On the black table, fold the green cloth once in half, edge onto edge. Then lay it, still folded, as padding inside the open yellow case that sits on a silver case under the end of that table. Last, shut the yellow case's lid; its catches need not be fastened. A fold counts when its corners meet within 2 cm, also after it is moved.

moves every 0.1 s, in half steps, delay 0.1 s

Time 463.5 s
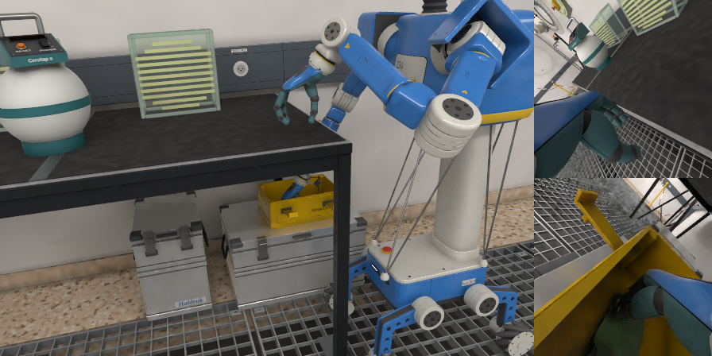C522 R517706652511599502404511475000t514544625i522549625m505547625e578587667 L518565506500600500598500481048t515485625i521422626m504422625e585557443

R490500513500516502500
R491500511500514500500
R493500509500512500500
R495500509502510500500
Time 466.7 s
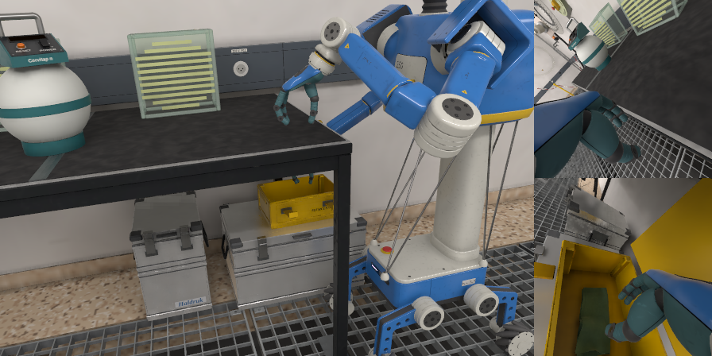C522 R533668663505599488414511549049t515515624i521579626m504579626e623577677 L518565506500600500598500481048t515485625i521422626m504422625e585557443

R546396513483508494500e533400555
R544394515483506494500
R542396513481508494500
R538394516479512494500
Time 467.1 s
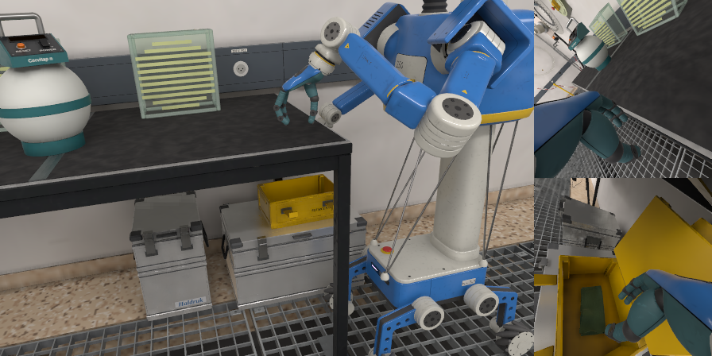C522 R542646666508597475417520552050t515515624i521579626m504579626e630556687 L518565506500600500598500481048t515485625i521422626m504422625e585557443

R530396517481518496500
R518404520482526498500e542446497
R511414521484532502500e556490477
R505420524484536504500e560524465
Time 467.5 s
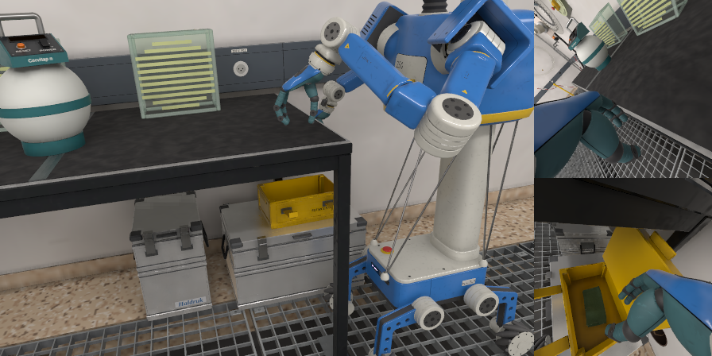C522 R546627669504592462427529563050t515515624i521579626m504579626e639544687 L518565506500600500598500481048t515485625i521422626m504422625e585557443

R505422522484536502500e554538461
R505422522484536502500e544546461
R503420522484536502500e532552462
R503420522484536504500e520556463
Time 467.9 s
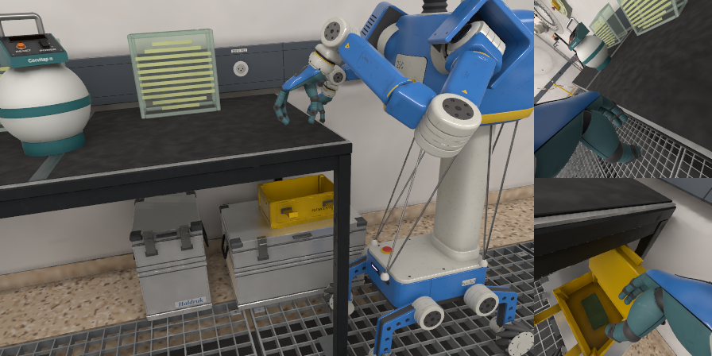C522 R546611674491588453445535576050t515515624i521579626m504579626e648552679 L518565506500600500598500481048t515485625i521422626m504422625e585557443

R503424524484534504500e506556469
R494438537484532504500e485562478
R482454554486530504500e469550494
R470474572486528504500
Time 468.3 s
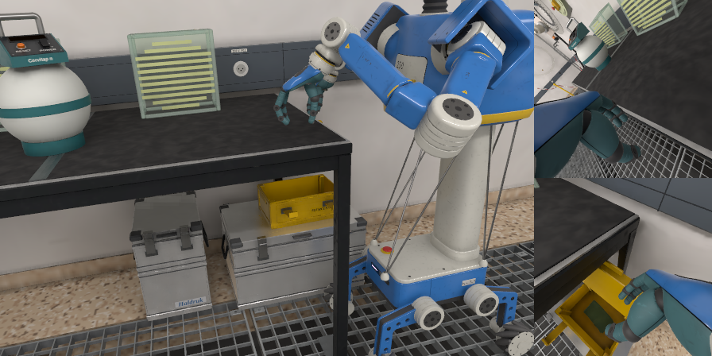C522 R544597681476581447463543582050t515515624i521579626m504579626e647564675 L518565506500600501598500481048t515485625i521422626m504422625e585557443

R464488583488524503500
R458498586490520503500
R457506578492518503500
R456526552494514503500
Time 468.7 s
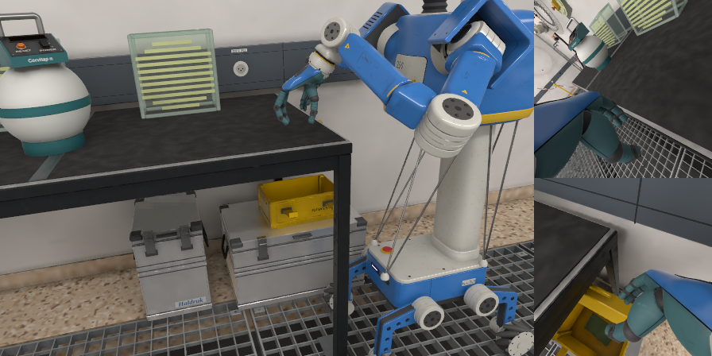C522 R535597698467577445474549583050t515515624i521579626m504579626e637566680 L518565506500600500598500481048t515485625i521422626m504422625e585557443

R456548523496510502500
R462558501
R469556492
R476550487
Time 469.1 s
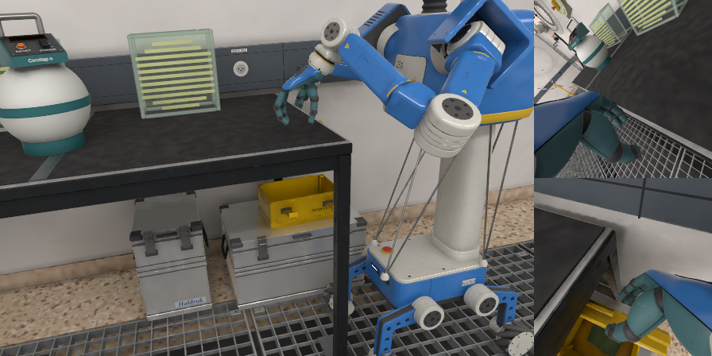C522 R527608701464575445477551583050t515515624i521579626m504579626e629571680 L518565506500600500598500481048t515485625i521422626m504422625e585557443

R482544486t500501500i500499500m500499500
R486536486
R489530489
R493516495
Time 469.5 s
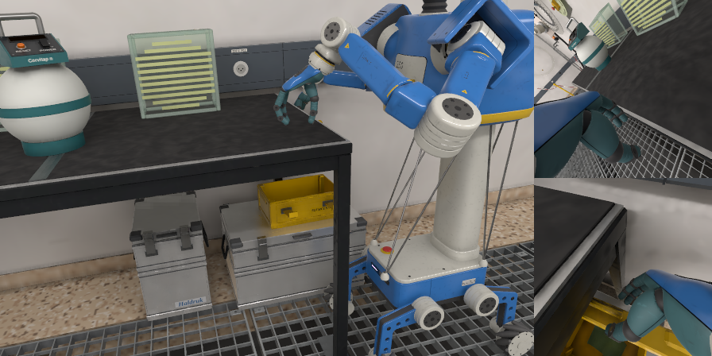C522 R523617698464575445478550583048t515515624i521578626m504578626e626575678 L518565506500600500598500481048t515485625i521422626m504422625e585557443

hold
hold
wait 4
R504496500
hold
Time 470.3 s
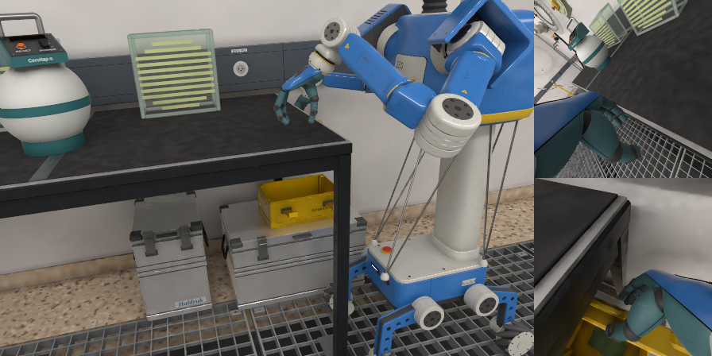C522 R523618698464575445478550584048t515515624i521578626m504578626e626575678 L518565506500600500598500481048t515485625i521422626m504422625e585557443

hold
hold
R503496488506500501500
R507496473510500503500
R513496454514498502500
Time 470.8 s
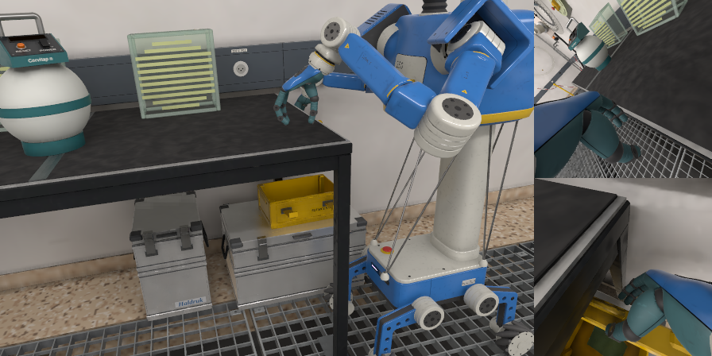C522 R523617697463576447477548585048t515515624i521578626m504578626e628575677 L518565506500600500598500481048t515485625i521422626m504422625e585557443

R517498440518498500500
R521504425522498499500
R522512417524498501500
R524520411526498501500e530518466
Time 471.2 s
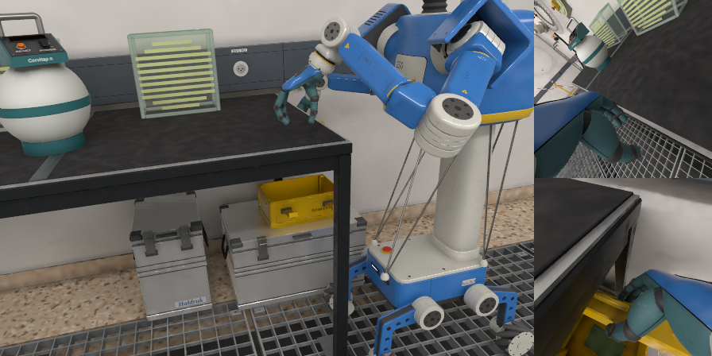C522 R526619684464583458476536590048t515515624i521578626m504578626e635578672 L518565506500600500598500481048t515485625i521422626m504422625e585557443

R525526406526496501500
R525534408526498499500
R524542413528498499500
R518542427530498500500
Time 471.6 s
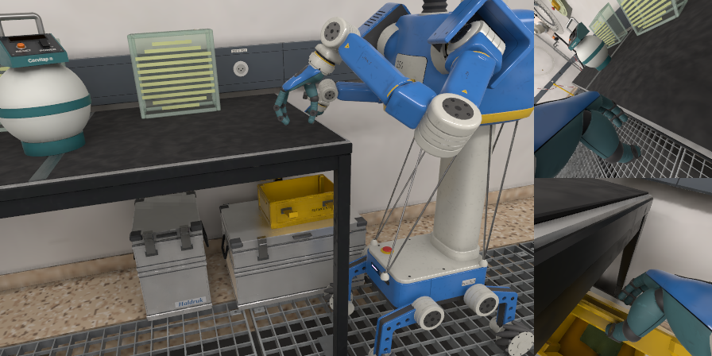C522 R531625666464590474475518595048t515515624i521578626m504578626e639584662 L518565506500600500598500481048t515485625i521422626m504422625e585556443

R515540440532498500500t501501500e505532455
R512536450534500500500e499530460
R513536454534500500500e497528460
R511538458534502500500e493528461
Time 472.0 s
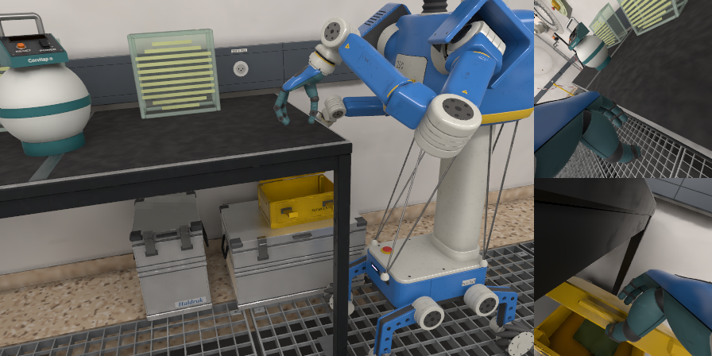C522 R534634655464593495474495596048t515515625i521578626m504578626e639591653 L518565506500600500598500481048t515485625i521422626m504422625e585557443

R510540463532502500500
R508540467530502500500
R508540469530502498500t501502500
R509540473530502498500
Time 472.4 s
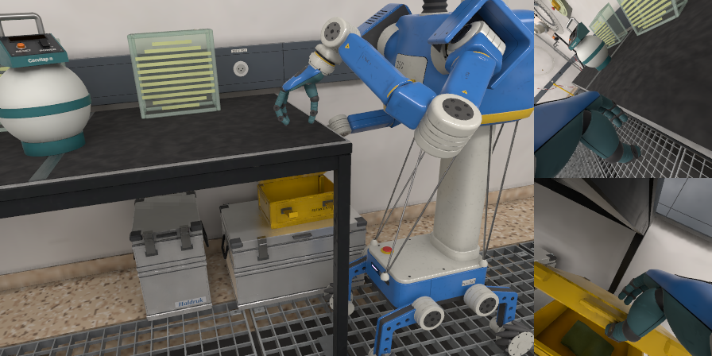C522 R536643647464592517475473593048t515515625i521578626m504578626e637596645 L518565506500600501598500481048t515485625i521422626m504422625e585557443

R505536475528502499500
R506536479524502501500
R506536481522502501500
R506536483520502502500
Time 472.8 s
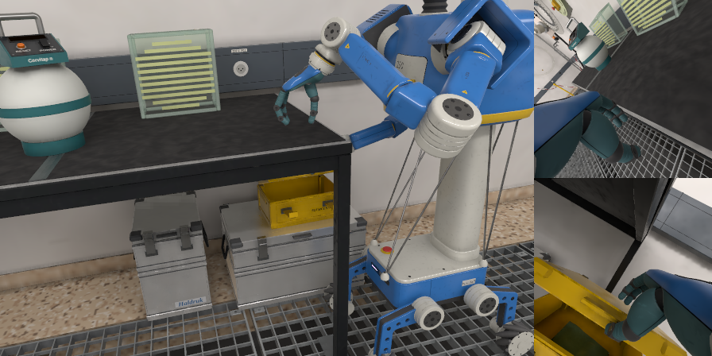C522 R537651643465587535477456587048t516515625i521578626m504578626e633600638 L518565506500600501598500481048t515485625i521422626m504422625e585557443

R504534485520502502500t499502500e474516483
R503530488518502502500t499502499e471514491
R503526492516502502500e470512498
R503522494512502503500e472510499
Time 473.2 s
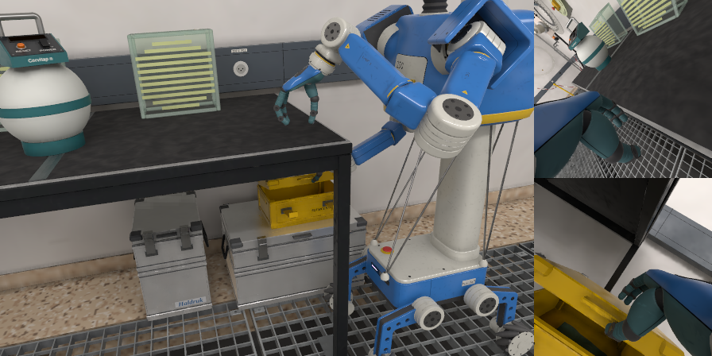C522 R538658641464581547478444580047t515516624i521578626m504578626e627603636 L518565506500600501598500481048t515485625i521422626m504422625e585557443

R501522494512502501500e472508499
R502520496512502501500t500501500
R502518496512500501500
R503516496510500501500
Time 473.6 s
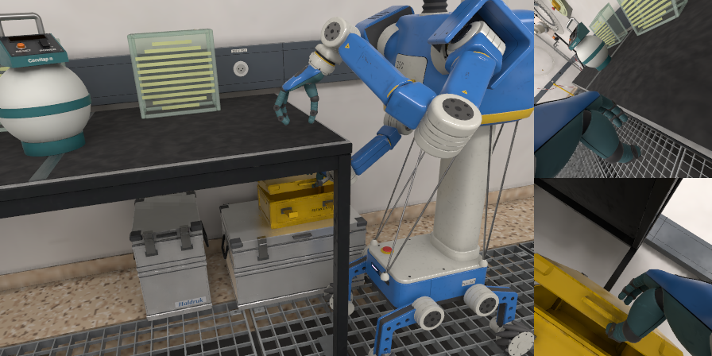C522 R538663640464575555480436574047t515516624i521578626m504578626e622605634 L518565506500600501598500481048t515485625i521422626m504422625e585557443

R502512498506502501500
R502510498506502501500
R502510498506500501500t500501501
R502510498506500499500
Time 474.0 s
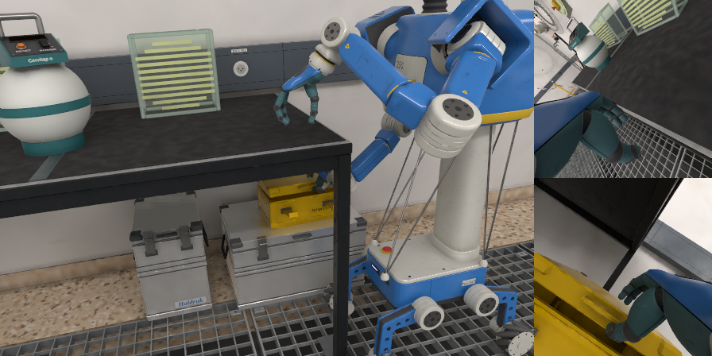C522 R538666639464572560481432570048t515516624i521578626m504578626e620606632 L518565506500600501598500481048t515485625i521422626m504422625e585557443

R500508500504500500500
R500508500504502502500t501502500
R502506500504502502500
R502504500504500500500
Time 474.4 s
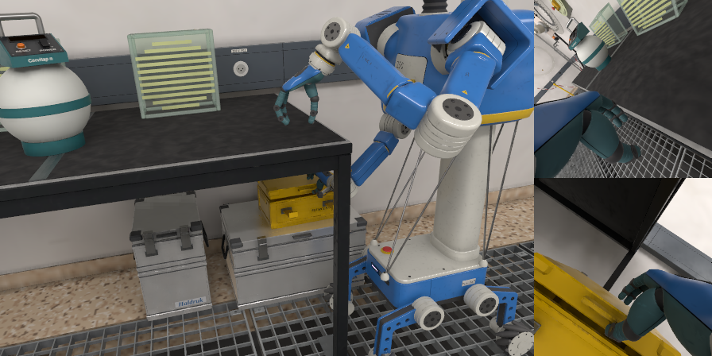C522 R538668639464569563482429568048t515515625i521578626m504578626e618607630 L518565506500600501598500481048t515485625i521422626m504422625e585557443

R500504500504500500500
R500504500
R500504500502500502500
R502504500502500502500
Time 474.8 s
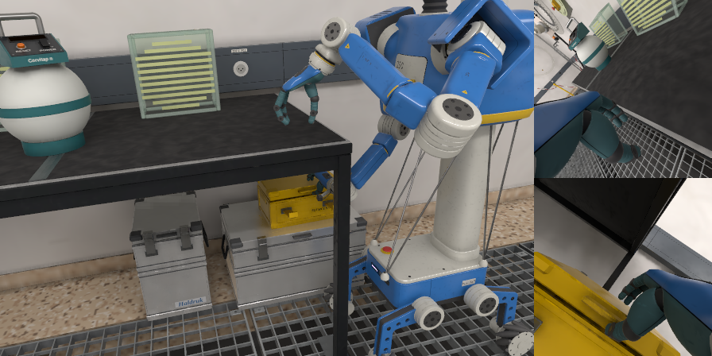C522 R538669639464568564482427566048t515515625i521578626m504578626e616607629 L518565506500600501598500481048t515485625i521422626m504422625e585557443

R500502500502500502500t500502499
R500504500502500500500
R500504500504500500500
R502504500
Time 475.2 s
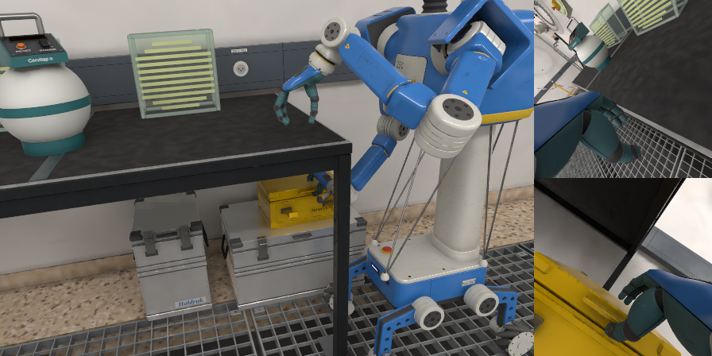C522 R538670639464566566482426565047t515516624i521578626m504578626e615608628 L518565506500600501598500481048t515485625i521422626m504422625e585557443

R502504500502502502500
R502504500502502502500t500500501
R502504500504500502500t500499501
R500504502t500499500
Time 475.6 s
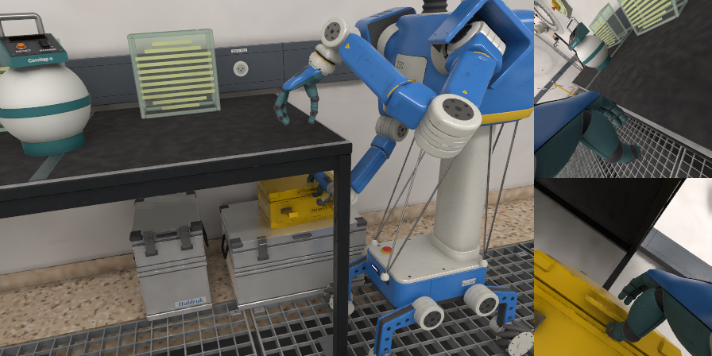C522 R538671639464564567483424563047t515517624i521578626m504578626e613608627 L518565506500600501598500481048t515485625i521422626m504422625e585557443

R500504502502500500500
hold
hold
hold
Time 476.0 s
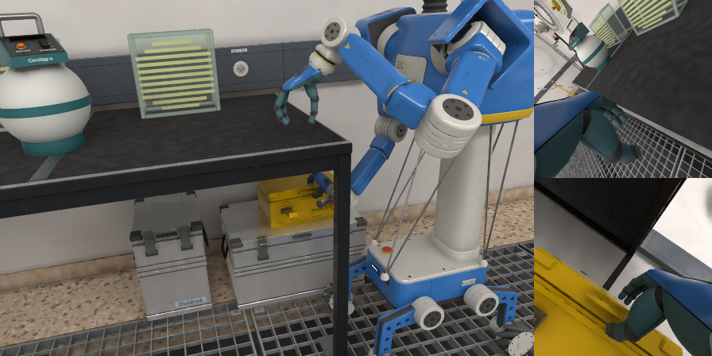C522 R538672639464563568483423562047t515516624i521578626m504578626e613608626 L518565506500600501598500481048t515485625i521422626m504422625e585557443

hold
hold
R500500502
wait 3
R505498487
R509496471
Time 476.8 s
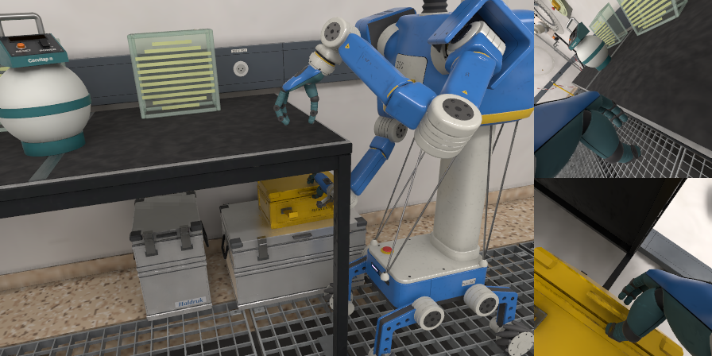C522 R538673638464563568483423562047t515516624i521578626m504578626e612608626 L518565506500600501598500481048t515485625i521422626m504422625e585557443

R513492456
R516486450496500500500
R519470453488500497500
R518454462479500494500
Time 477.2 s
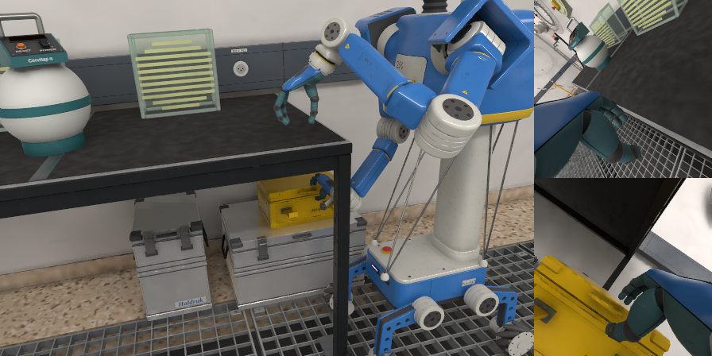C522 R541670629464566566482426565047t515516624i521578626m504578626e616608622 L518565506500600501598500481048t515485625i521422626m504422625e585557443

R517442470473500493500
R517440472469500492500
R515444476471500493500
R512452480477500495500
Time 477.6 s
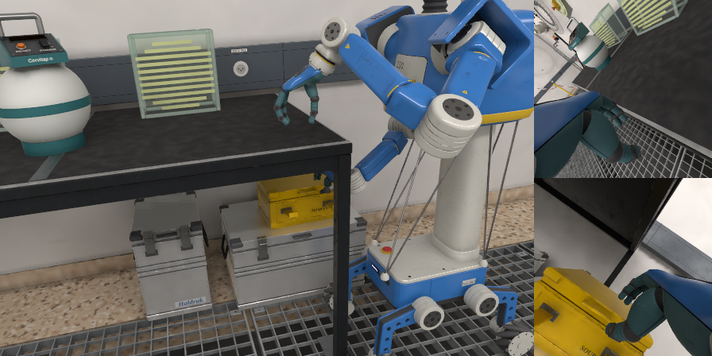C522 R545659622468580551479442579047t515516624i521578626m504578626e627605625 L518565506500600501598500481048t515485625i521422626m504422625e585557443

R508464485483500496500e519492508
R507476491490500497500
R504486498494500499500
hold
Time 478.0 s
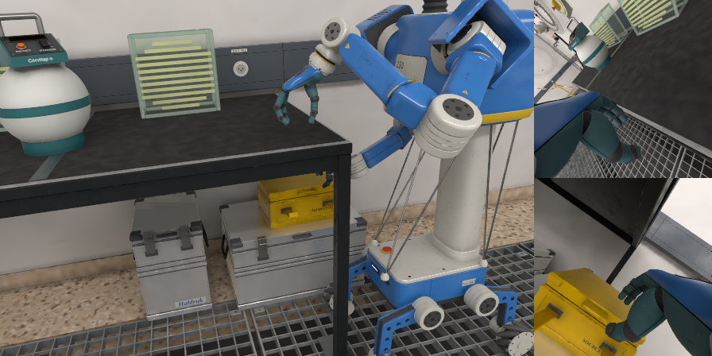C522 R546654619470585543477450583047t515516624i521578626m504578626e631604626 L518565506500600501598500481048t515485625i521422626m504422625e585557443

R500498500
hold
hold
hold
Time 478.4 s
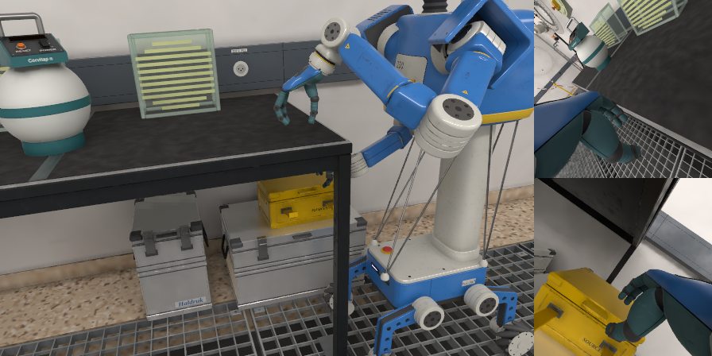C522 R546654619470585543477450584047t515516624i521578626m504578626e631604626 L518565506500600501598500481048t515485625i521422626m504422625e585557443

hold
hold
hold
hold
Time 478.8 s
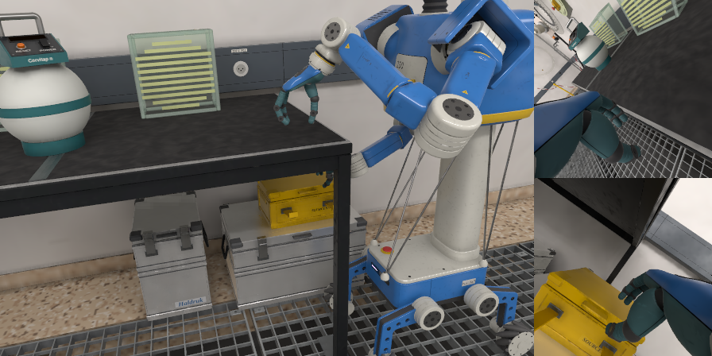C522 R546654619470585543477450584047t515516624i521578626m504578626e631604626 L518565506500600501598500481048t515485625i521422626m504422625e585557443

done
